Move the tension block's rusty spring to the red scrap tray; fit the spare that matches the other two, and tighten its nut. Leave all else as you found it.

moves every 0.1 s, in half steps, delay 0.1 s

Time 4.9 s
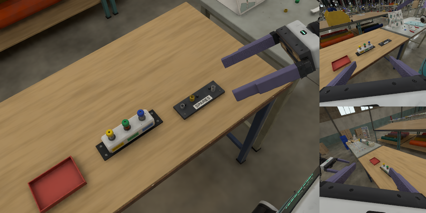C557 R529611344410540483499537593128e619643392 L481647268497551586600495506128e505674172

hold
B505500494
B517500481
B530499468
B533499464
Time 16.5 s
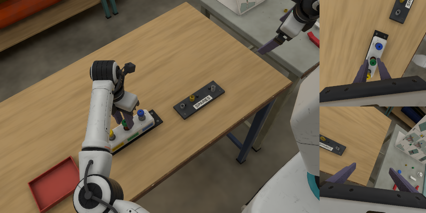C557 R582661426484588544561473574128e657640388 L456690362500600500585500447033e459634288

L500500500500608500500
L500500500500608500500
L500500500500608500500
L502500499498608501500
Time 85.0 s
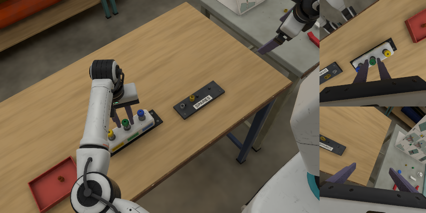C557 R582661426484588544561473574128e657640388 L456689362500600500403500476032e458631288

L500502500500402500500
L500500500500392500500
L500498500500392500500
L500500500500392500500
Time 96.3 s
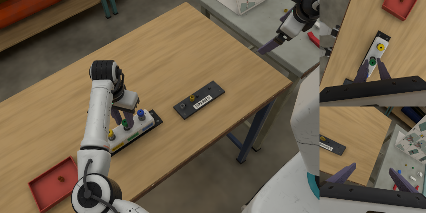C557 R582661426484588544561473574128e657640388 L456690362500600500405500531033e458632288

hold
L498500501501508502500
L498500501501546502500
L498500501500586500500
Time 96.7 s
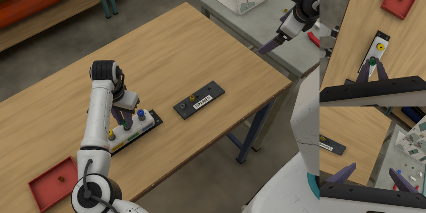C557 R582661426484588544561473574128e657640388 L456690362500600500407500537024e458632288

L498500501500606500500
L498500501500608500500
L498500501500608500500
L498500501500608500500
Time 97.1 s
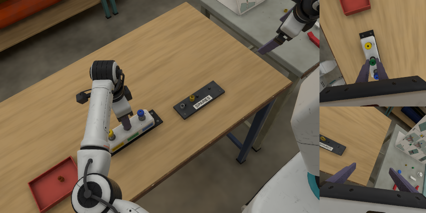C557 R582661426484588544561473574128e657640388 L456690362500600500460500592024e458632288

L498500501500608500500
L498500501500610500500
L498500501500610500500
L498500501500608500500
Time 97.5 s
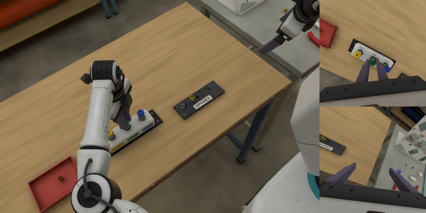C557 R582661426484588544561473574128e657640388 L456690362500600500540500592024e458632288

L498500501500608500500
L498500501500608500500
L500500503500608500500
L500500503502610499500
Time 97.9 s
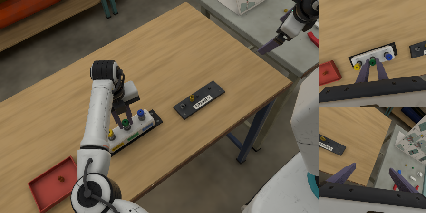C557 R582661426484588544561473574128e657640388 L456690362500600500594500534024e458631288

L500500503502610499500
L500500503500608500500
L500500503500608500500
L500500503500610500500
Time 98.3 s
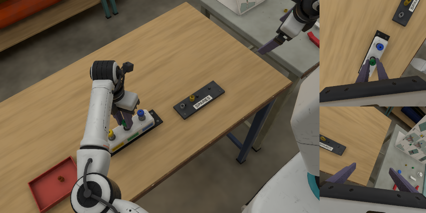C557 R582661426484588544561473574128e657640388 L456690362500600500589500455024e458631288

L500500503500610500500
L500500503500608500500
L500500503500608500500
L501500502500608500500
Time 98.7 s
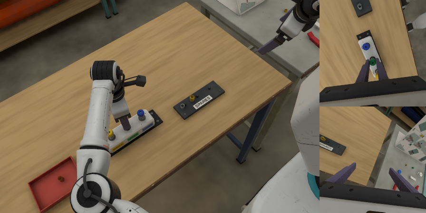C557 R582661426484588544561473574128e657640388 L456690362500600500528500404024e458631288

L501500502500610500500
L501500502500610500500
L501500502500608500500
L501500502500608500500
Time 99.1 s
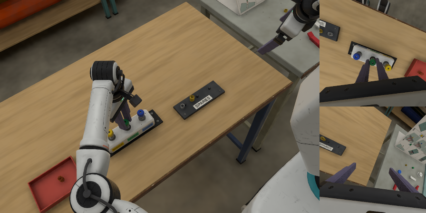C557 R582661426484588544561473574128e657640388 L456690362500600500449500414024e458631287

L500500500500610500500
L500500500500602500500
L500500500500562500500
L500500500500522500500
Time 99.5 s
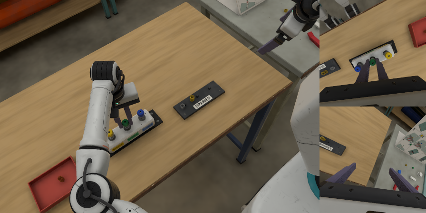C557 R582661426484588544561473574128e657640388 L456690362500600500404500472024e458631287

hold
hold
L500500500500500500515
L500500500500500500509
hold
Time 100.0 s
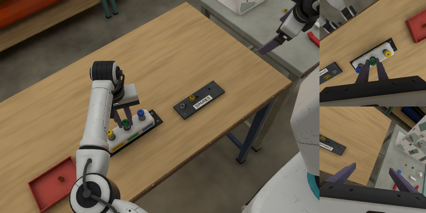C557 R582661426484588544561473574128e657640388 L456690362500600500403500476024e458631287

hold
hold
hold
L500500500500492500500
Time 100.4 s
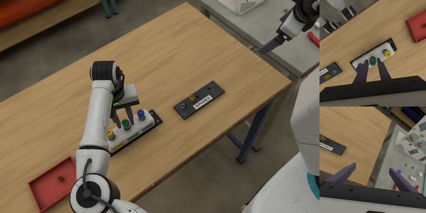C557 R582661426484588544561473574128e657640388 L456690362500600500403500476033e458631287

L500500500500456500500
L500500500500416500500
L500500500500396500500
L500500500500394500500
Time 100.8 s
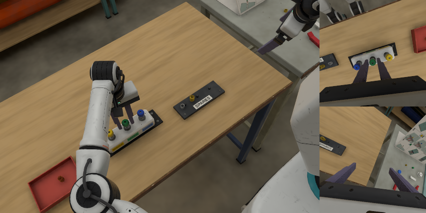C557 R582661426484588544561473574128e657640388 L456690362500600500416500446033e458631287

L500500500500394500500
L500500500500394500500
L500500500500392500500
L500500500500392500500
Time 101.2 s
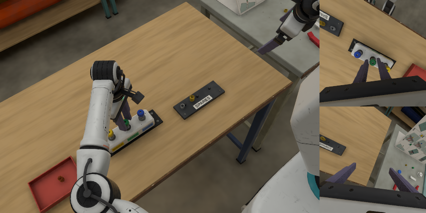C557 R582661426484588544561473574128e657640388 L456690362500600500480500402033e458631288

L500500500500394500500
L500500500500394500500
L500500500502394499500
L500500500502394499500
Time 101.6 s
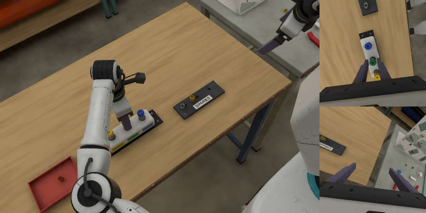C557 R582661426484588544561473574128e657640388 L456690362500600500557500418033e458631288

L499500498500394500500
L500500500500392500500
L501500502500392500500
L500500500500394500500
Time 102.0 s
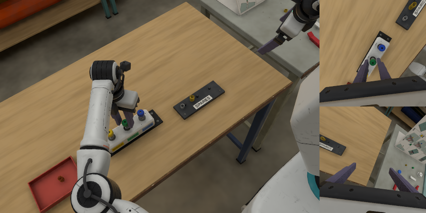C557 R582661426484588544561473574128e657640388 L456690362500600500600500494033e458632288

L500500500500394500500
L500500500500400500500
L500500500500438500500
L500500500500478500500
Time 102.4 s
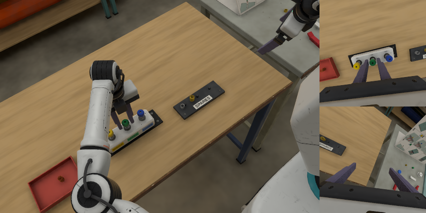C557 R582661426484588544561473574128e657640388 L456690362500600500581500558033e458632288

hold
hold
L500500500500502500467
hold
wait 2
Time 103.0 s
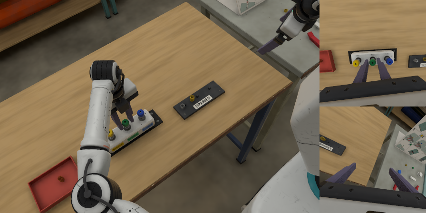C557 R582661426484588544561473574128e657640388 L456690362500600500576500565033e458632288

hold
hold
L500500500500506500500
L500500500500542500500
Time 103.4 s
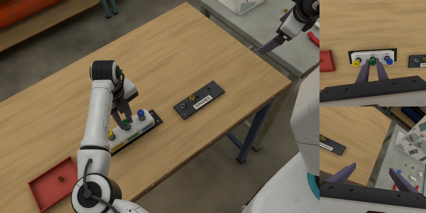C557 R582661426484588544561473574128e657640388 L456690362500600500576500565024e458632288

L500500500500580500500
L500500500500596500500
L500500500500598500500
L500500500500600500500
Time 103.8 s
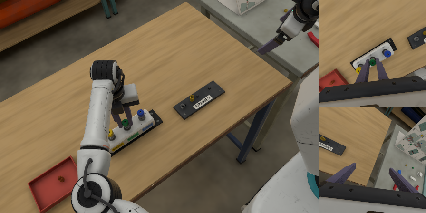C557 R582661426484588544561473574128e657640388 L456690362500600500599500513024e458632288

L500500500500600500500
L500500500500600500500
L500500500500600500500
L498500501500600500500
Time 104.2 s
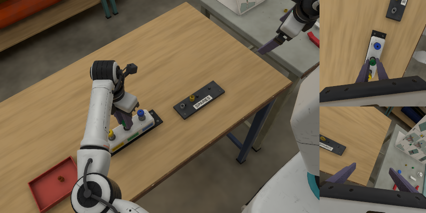C557 R582661426484588544561473574128e657640388 L456690362500600500575500434024e458632288

L498500501500600500500
L498500501500600500500
L498500501500600500500
L498500501500600500500
